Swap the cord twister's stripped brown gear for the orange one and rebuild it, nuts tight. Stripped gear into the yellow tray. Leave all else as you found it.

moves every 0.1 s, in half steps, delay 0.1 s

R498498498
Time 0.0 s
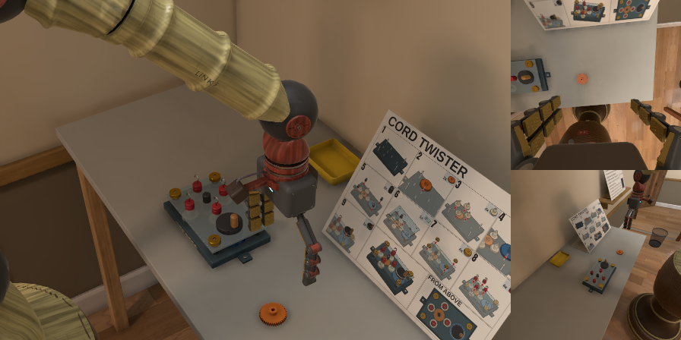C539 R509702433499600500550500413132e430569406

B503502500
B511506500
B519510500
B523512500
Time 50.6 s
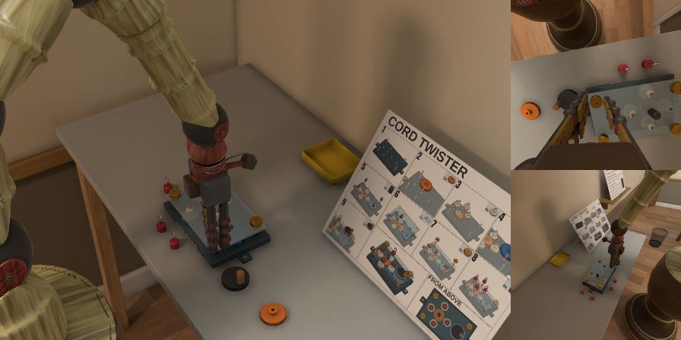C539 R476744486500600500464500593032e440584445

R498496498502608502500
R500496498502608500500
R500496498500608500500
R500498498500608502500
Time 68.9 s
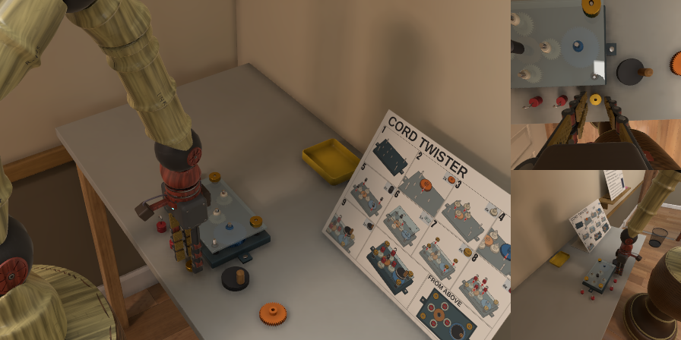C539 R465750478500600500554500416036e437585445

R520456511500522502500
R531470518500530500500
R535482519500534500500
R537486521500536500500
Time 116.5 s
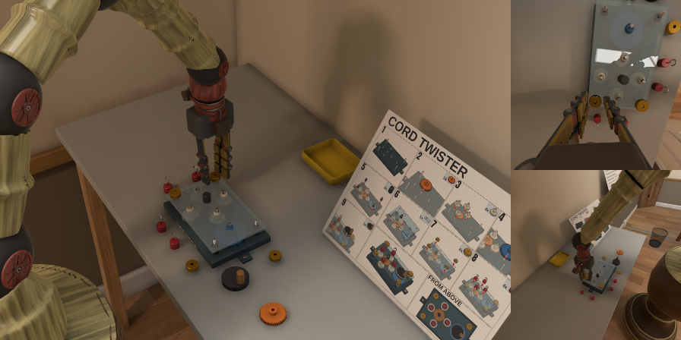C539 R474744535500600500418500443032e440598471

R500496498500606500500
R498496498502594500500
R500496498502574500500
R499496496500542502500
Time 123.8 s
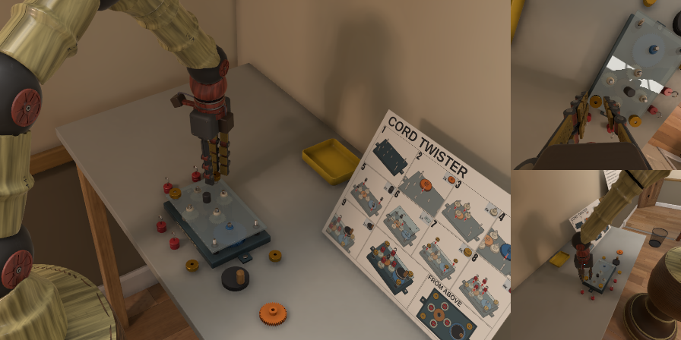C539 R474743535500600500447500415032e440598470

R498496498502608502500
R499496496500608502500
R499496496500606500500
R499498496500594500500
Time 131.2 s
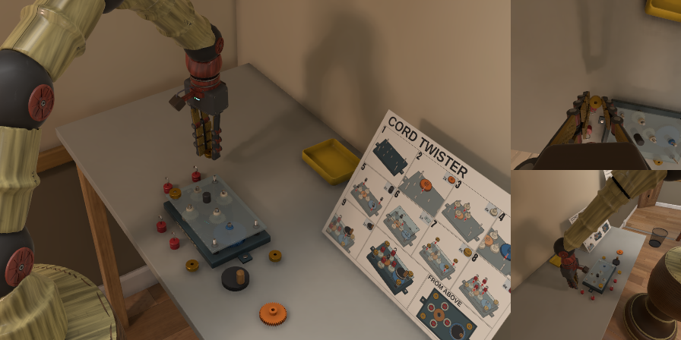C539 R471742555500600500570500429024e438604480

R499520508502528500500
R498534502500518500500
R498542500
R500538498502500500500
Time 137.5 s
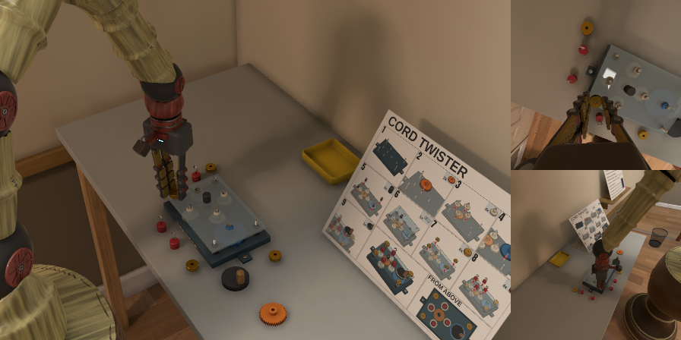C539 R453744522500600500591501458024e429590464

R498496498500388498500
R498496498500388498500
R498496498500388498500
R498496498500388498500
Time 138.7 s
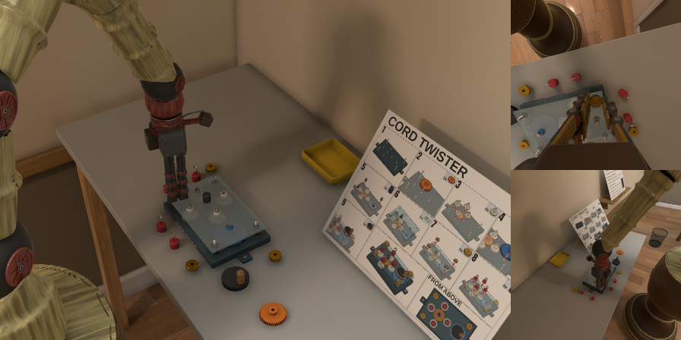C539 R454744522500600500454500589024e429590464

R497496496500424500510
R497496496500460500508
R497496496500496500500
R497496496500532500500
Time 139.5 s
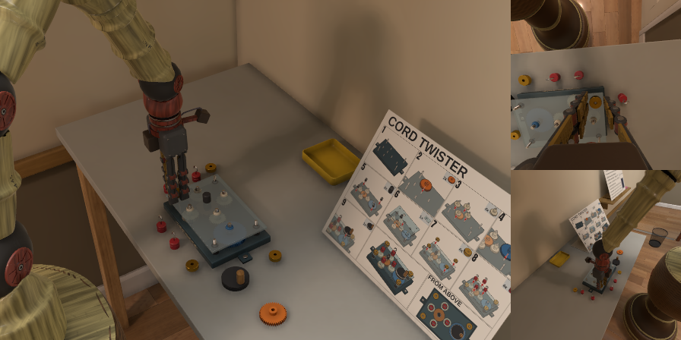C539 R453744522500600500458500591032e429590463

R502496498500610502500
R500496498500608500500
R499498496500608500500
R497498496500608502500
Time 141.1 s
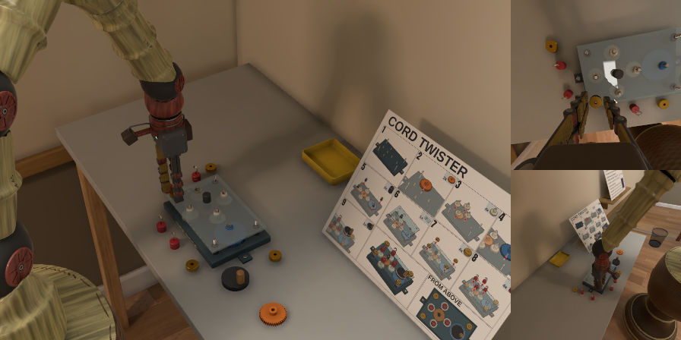C539 R454744522500600500533500406032e429590463

R497496496502608502500
R499496496502608500500
R499496496500608500500
R500496498500608502500
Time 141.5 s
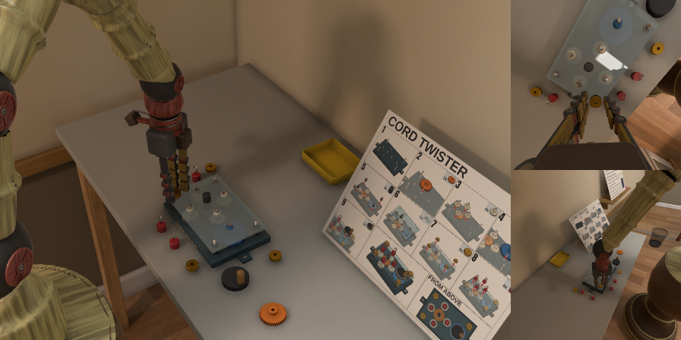C539 R453744522500600500455500411032e429590463

R500496498500608502500
R500498498500608502500
R498498498500606500500
R498496498500592500500
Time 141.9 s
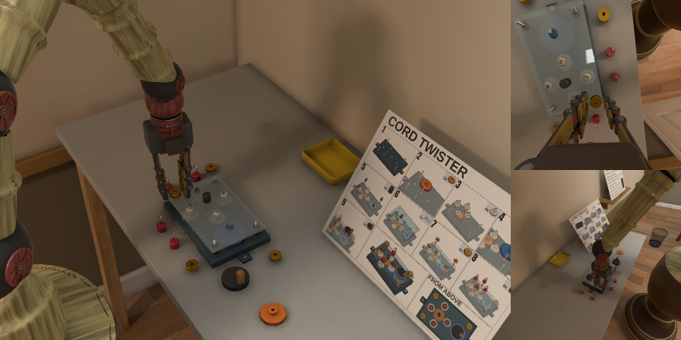C539 R453744522499600500404499470032e429590463

R500496498502574500500
R499496496502542500500
R499496496500514500500
hold
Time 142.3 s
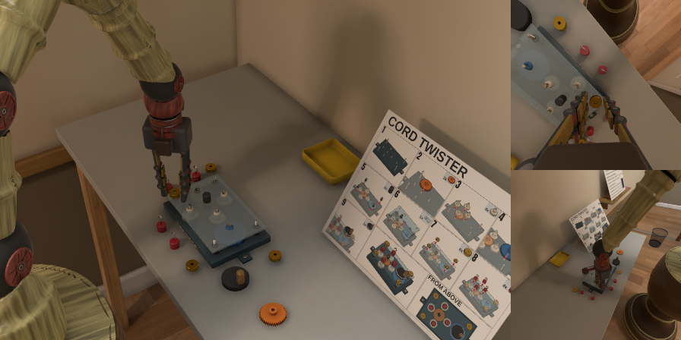C539 R453744522500600500401500515032e429590463

R500496498500500500468
hold
hold
hold
hold
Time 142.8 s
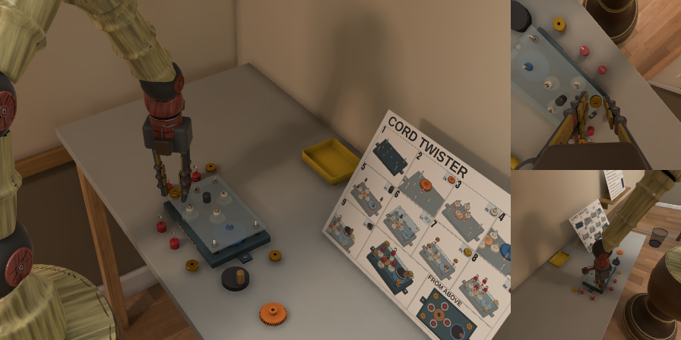C539 R453744522500600500401500515032e429590463

hold
hold
hold
hold
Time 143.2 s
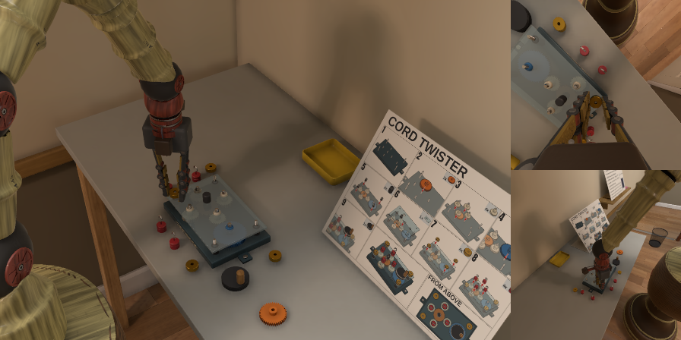C539 R453744522500600500401500515024e429590463

hold
R500498498500470500500
R500498498500438500500
R500496498500414500500
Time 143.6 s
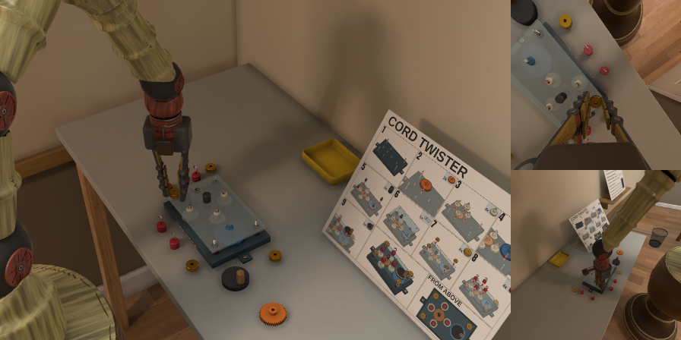C539 R453744522500600500400500500024e429590463

R500496498500400498500
R498496498500394498500
R498496498502392498500
R498496498502390500500
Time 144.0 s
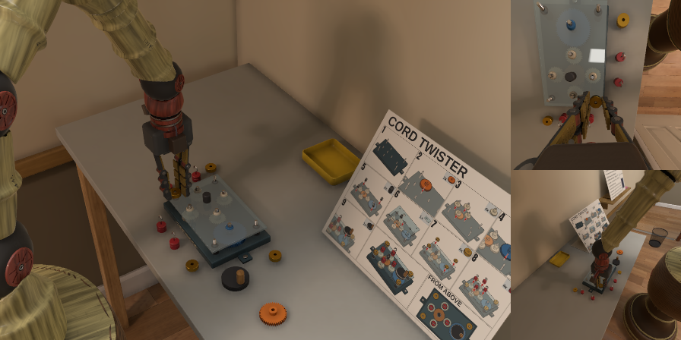C539 R454744522500600500426500433024e429590463

R498496498500390500500
R498496498500392498500
R498496498500392498500
R498496498500390500500
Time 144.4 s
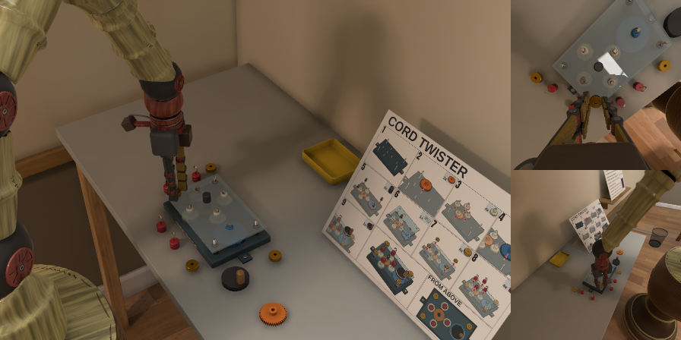C539 R454744522500600500498500400024e429590463

R498496498500390500500
R497496496500392500500
R497496496500392500500
R497496496500390498500
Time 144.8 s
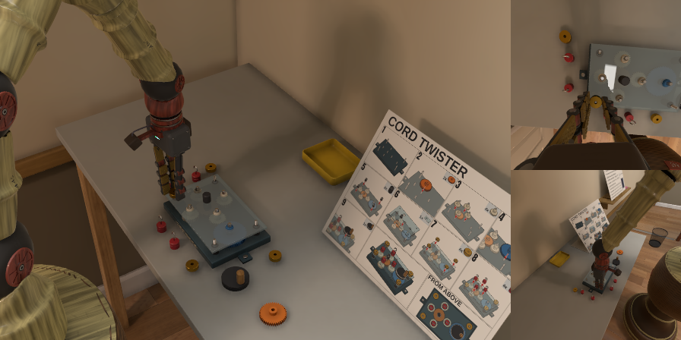C539 R454744522500600500571500430024e429590463

R497496496500390498500
R497496496500392498500
R497496496500392498500
R497496496500390498500
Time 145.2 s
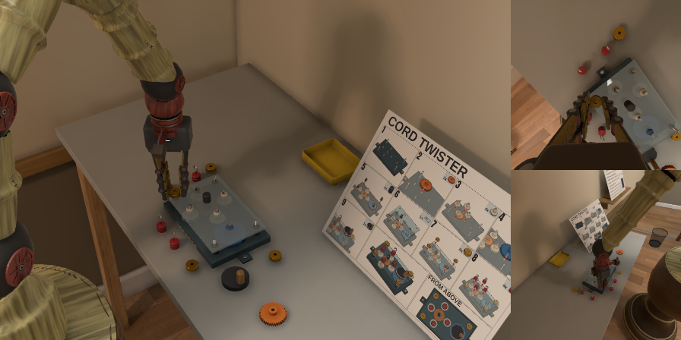C539 R454744522500600501600500503024e429590463

R497496496500390498500
R497496496500390498500
R497496496500392498500
R497496496500392498500
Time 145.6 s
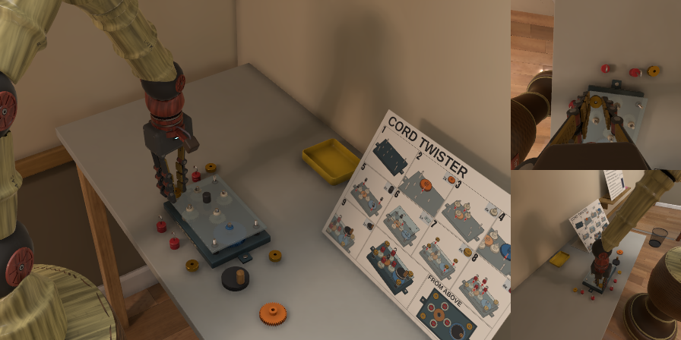C539 R453744522499600500566500575024e429590463

R497496496502390498500
R499496496502390498500
R499494496500392498500
R499494496500392498500
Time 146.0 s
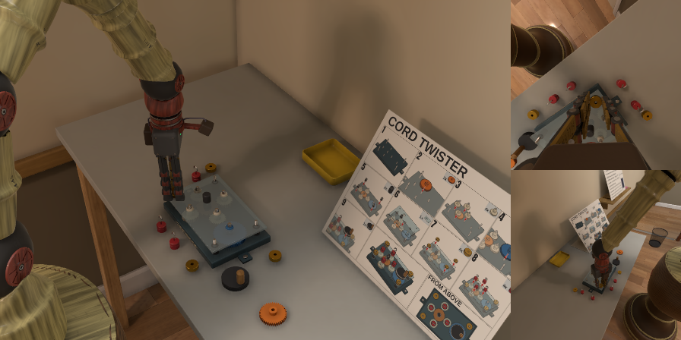C539 R453744522500600500491500600024e429590463

R499494496500394498500
R499494496500406498500
R499494496500426498510
R499494496500460500508
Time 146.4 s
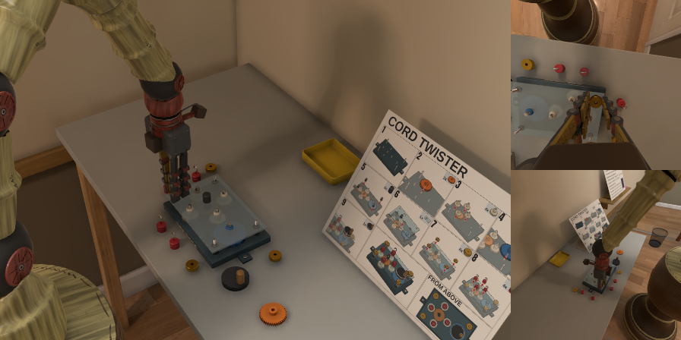C539 R453744522500600500427500569024e429590463

R499494496500494500500
R499494496500532500500
R499494496500560500500
R500496498500584500500
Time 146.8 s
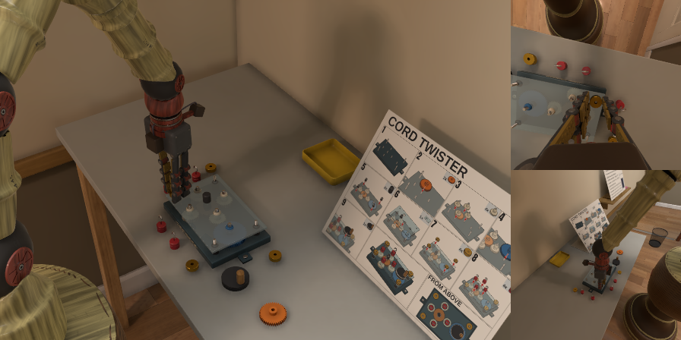C539 R453743522500600500431499572029e429590463

R498498498500600500500
R498498498500608502500
R500498498500608502500
R500498498500608500500
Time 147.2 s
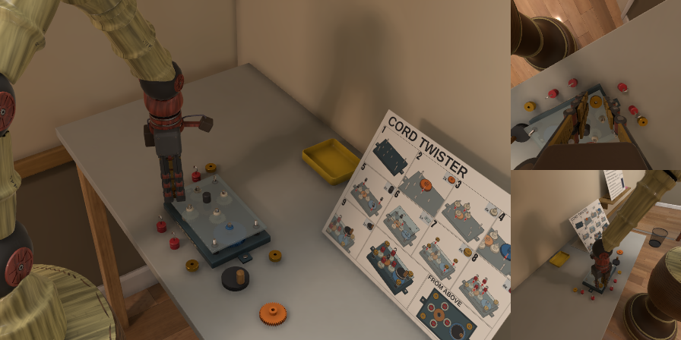C539 R453743522500600500498500600032e429590463

R500496498500608500500
R500496498500608502500
R499496496500610502500
R499498496500610500500
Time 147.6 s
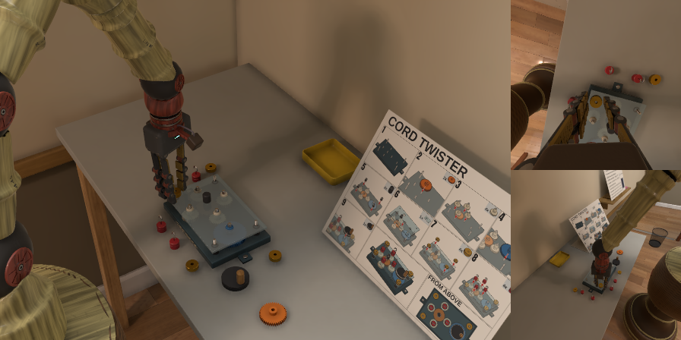C539 R453743522500600500570500571032e429590463

R500496498500608500500
R498496498500608502500
R500496498502608502500
R500498498500608500500
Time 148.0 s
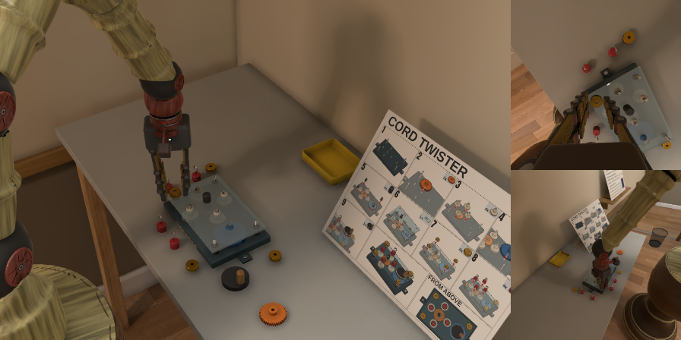C539 R453743522500600500600500498032e429590463

R499498496500608500500
R499496496500608502500
R500496498502608502500
R500496498500608502500
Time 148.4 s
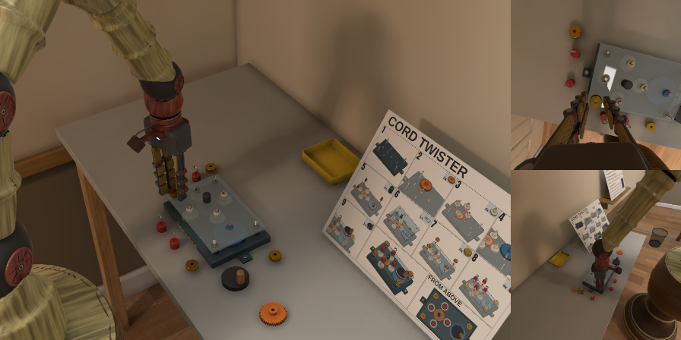C539 R453744522500600500568500426032e429590463

R497496496500608502500
R500496498500608500500
R500496498500608500500
R498498498500608502500
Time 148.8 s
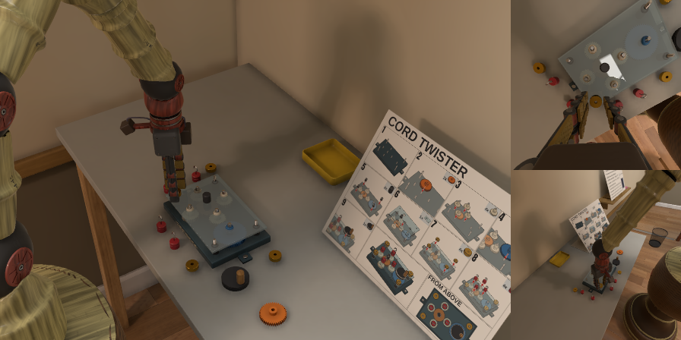C539 R454744522500600500494500400032e429590463

R497498496502608502500
R499496496502608500500
R499496496500608500500
R500496498500608502500
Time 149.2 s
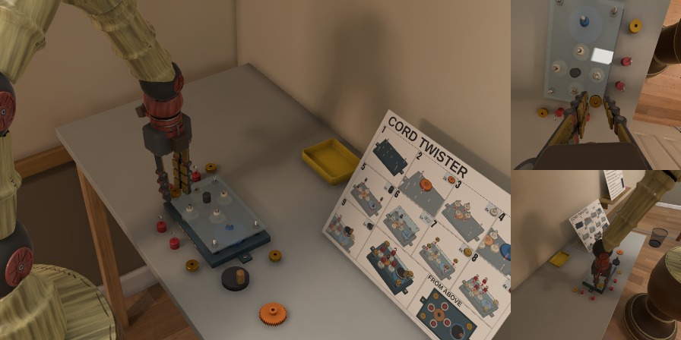C539 R453744522500600500424500435032e429590463

R500498498500606502500
R500496498500594500500
R498496498500574500500
R498496498502542500500
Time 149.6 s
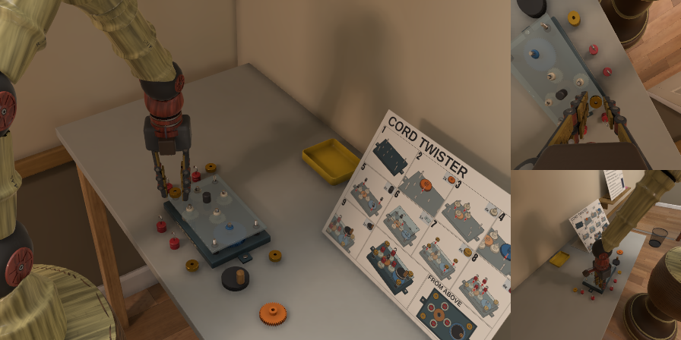C539 R453744522500600500400500503032e429590463

hold
R499496496500502500500
R499496496500500500468
R500498498
hold
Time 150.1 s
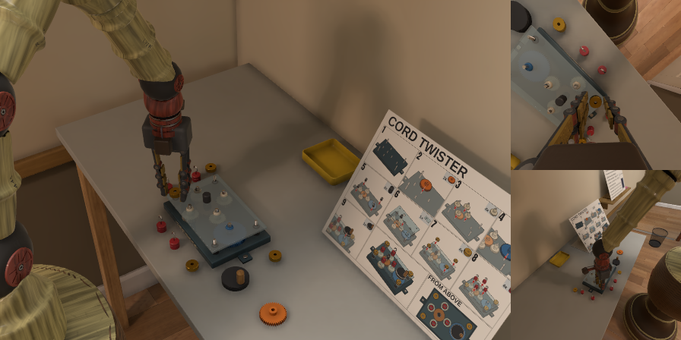C539 R453744522500600500401500515032e429590463

hold
hold
hold
hold
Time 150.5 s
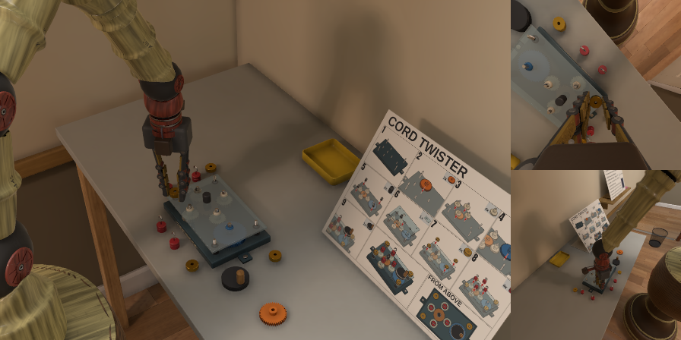C539 R453744522500600500401500515025e429590463

hold
hold
hold
R499496496500470500500
R499496496500438500500
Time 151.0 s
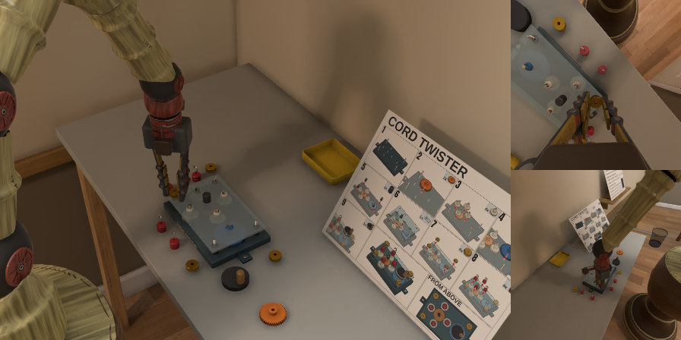C539 R453744522500600500401500515024e429590463

R499496496500414500500
R499496496500400498500
R500496498500394498500
R500496498500392498500
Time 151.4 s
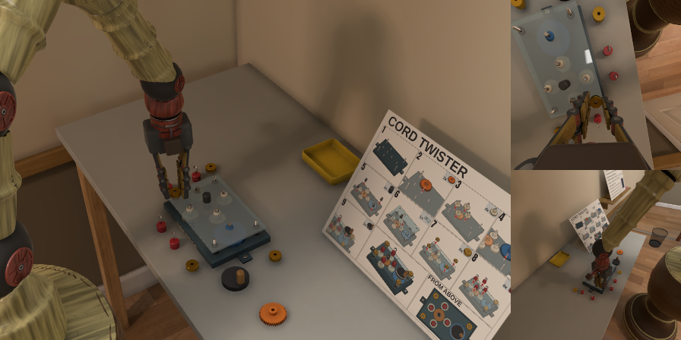C539 R453744522500600500410500457024e429590463

R498496498500390498500
R498496498500390498500
R498496498500390498500
R498496498502392500500
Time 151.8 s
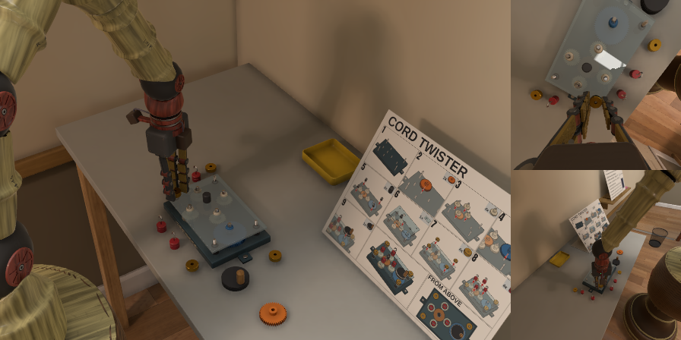C539 R453744522500600500469500405024e429590463

R498494498502392500500
R498494498500390500500
R497494496500390498500
R497494496500392498500
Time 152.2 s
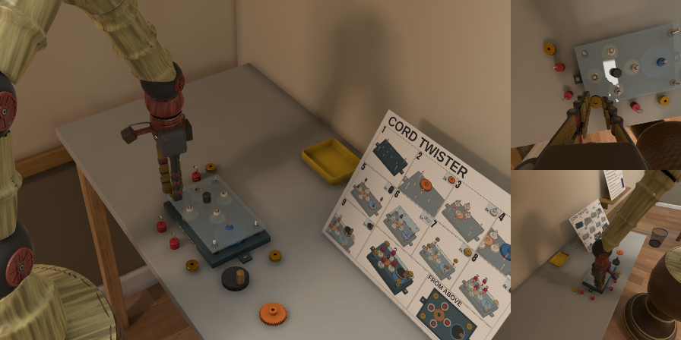C539 R454744522500600500547500412024e429590463

R497494496500392498500
R497494496500392500500
R497494496500390498500
R497494496500390498500
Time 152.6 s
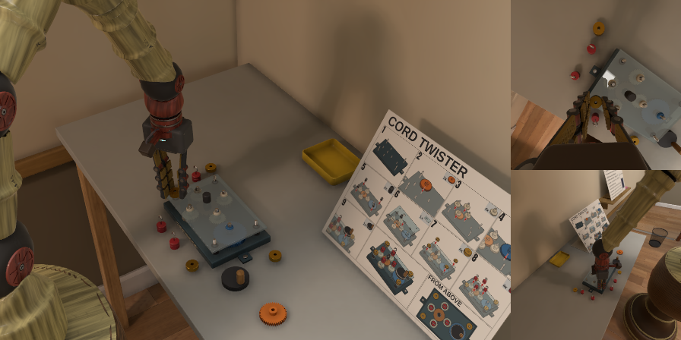C539 R454744522500600500596500473024e429590463

R497494496500392498500
R497494496500392498500
R497494496500390498500
R497494496500390498500
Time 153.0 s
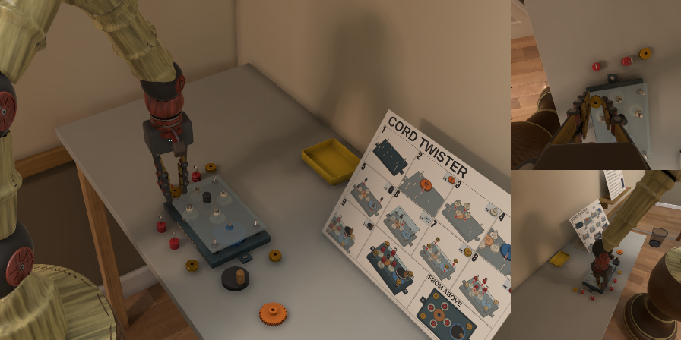C539 R454744522500600500586500551024e429590463

R497494496500392498500
R497494496500392498500
R497494496500390498500
R497494496500390498500
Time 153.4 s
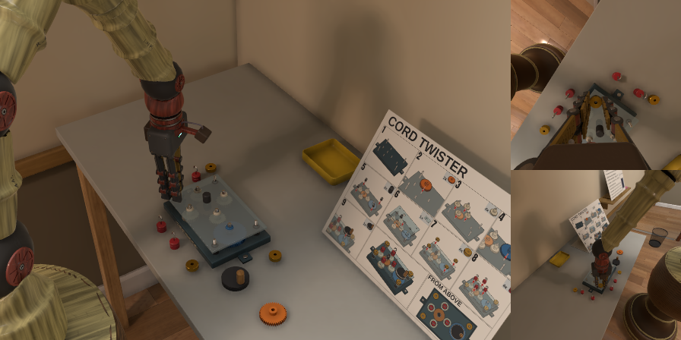C539 R453744522500600500522500598024e429590463

R497494496500392500500
R499494496500394500500
R499494496500406500500
R499496496500426498510
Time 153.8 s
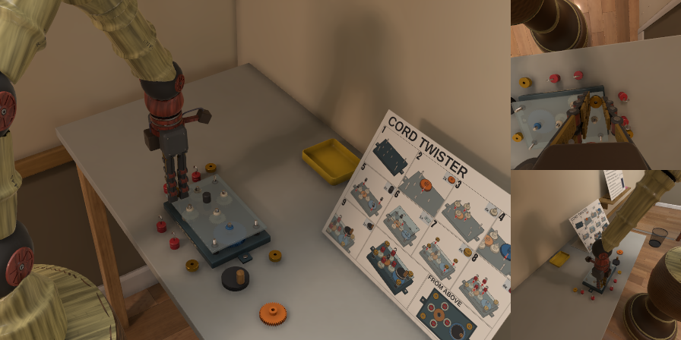C539 R453744522500600500445500583024e429590463

R499496496500460500508
R499496496500496500500
R500496498500532500500
R498496498500560500500
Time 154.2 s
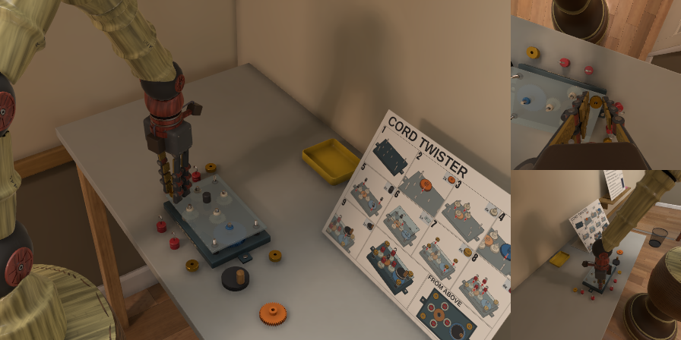C539 R453744522500600500421500562030e429590463

R498496498500584500500
R500496498500600500500
R500496498502608502500
R500496498502610502500
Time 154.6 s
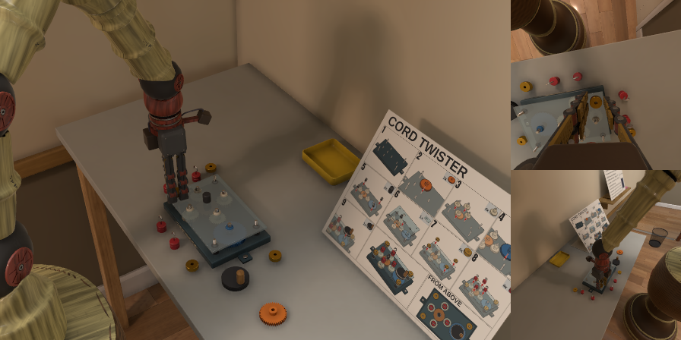C539 R453743522500600500467500595032e429590463

R499496496500608500500
R499496496500608500500
R500498498500608502500
R500498498500608502500
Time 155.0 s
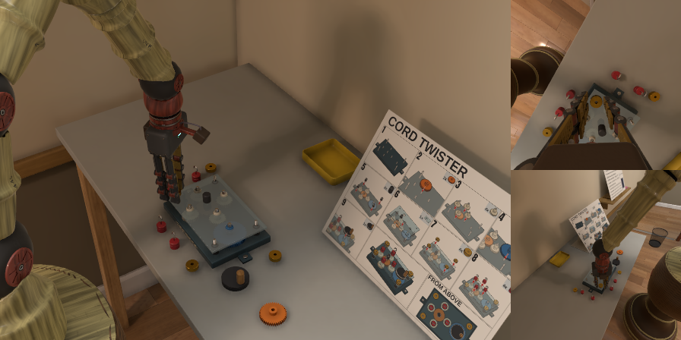C539 R453743522500600500546500589032e429590463

R500496498500608502500
R500496498500608502500
R499496496500608500500
R499496496500608500500
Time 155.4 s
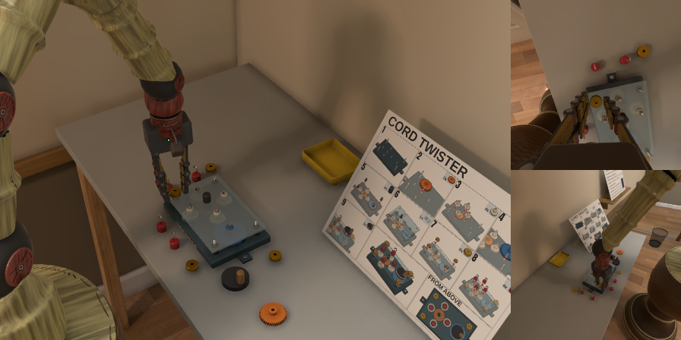C539 R453743522500600500596500528032e429590463

R498496498500608502500
R500498498500608502500
R500498498500608502500
R500496498500610500500
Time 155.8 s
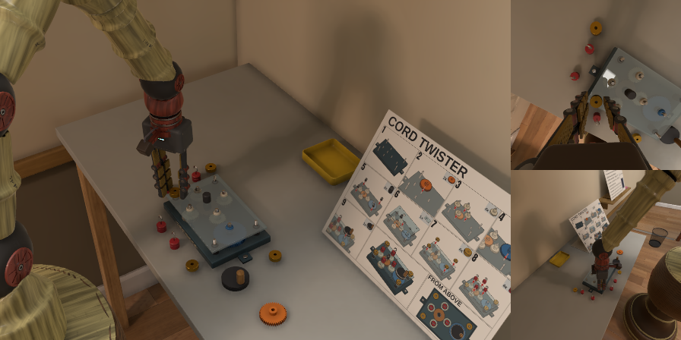C539 R453743522500600500587500450032e429590463

R499496496500610500500
R497496496502608500500
R497496496502608502500
R500496498500608502500
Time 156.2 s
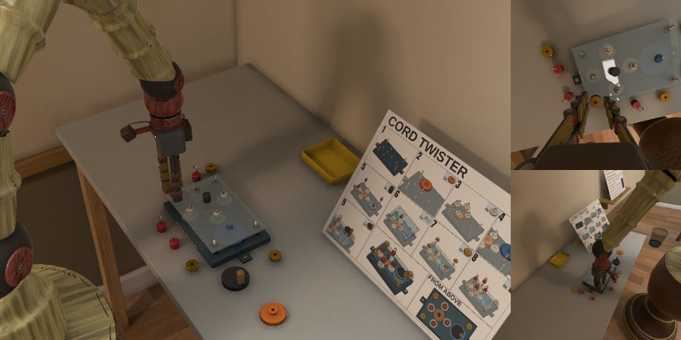C539 R453744522500600500524500403032e429590463

R500496498500608502500
R500496498500608500500
R499496496500608500500
R499498496500608502500
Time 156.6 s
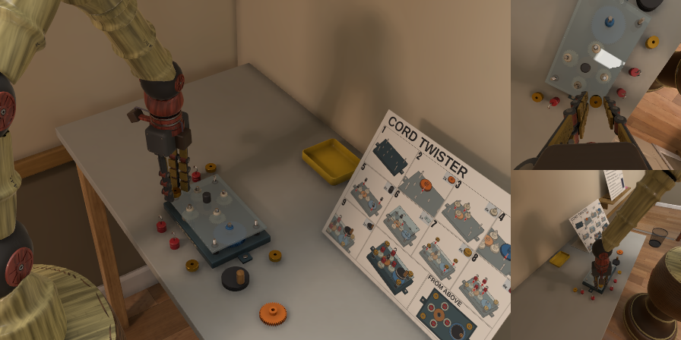C539 R453743522500600500446500416032e429590463

R500498498502608502500
R500496498502606500500
R498496498500592500500
R498496498500574500500
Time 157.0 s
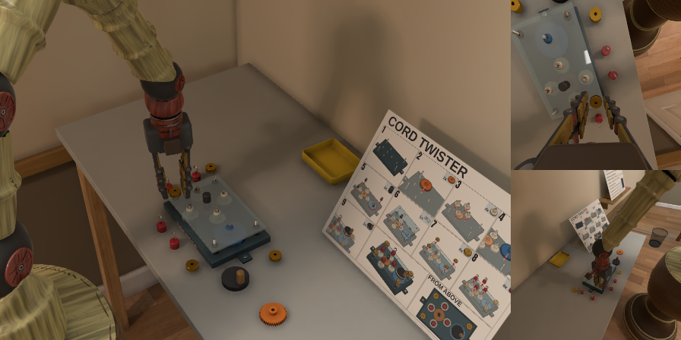C539 R454744522500600500402500480032e429590463

R500496498500542500500
R499496496500514500500
hold
R500498498500500500468
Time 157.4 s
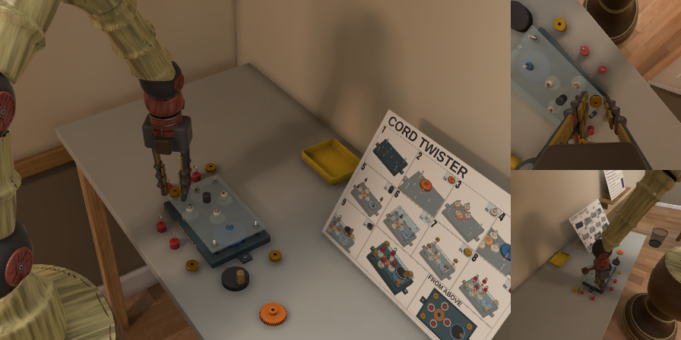C539 R453743522500600500401500515032e429590463

Re506494517
hold
hold
R497496496
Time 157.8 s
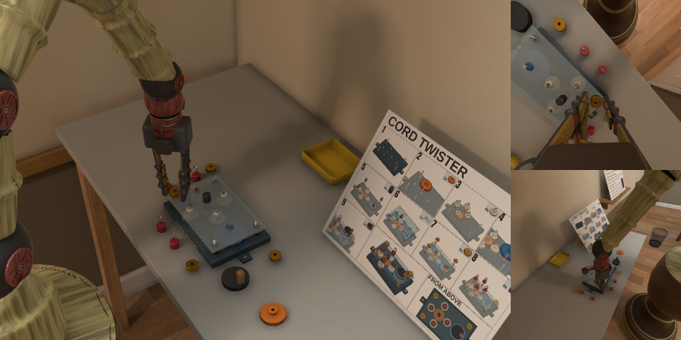C539 R454744522500600500401500515026e429589464

hold
hold
hold
R499496496500470500500
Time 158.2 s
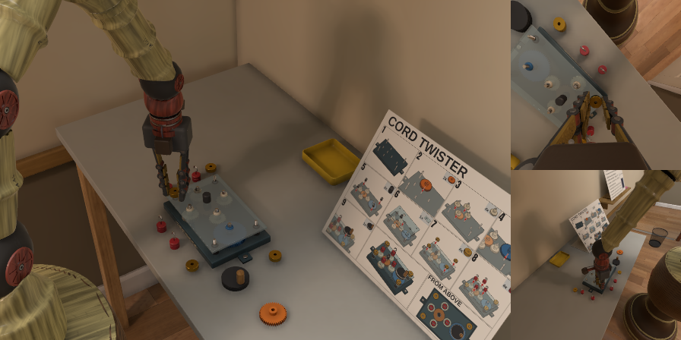C539 R453744522500600500401500515024e429589464

R499496496500438500500
R499496496500412500500
R499496496500396500500
R499496496500390498500
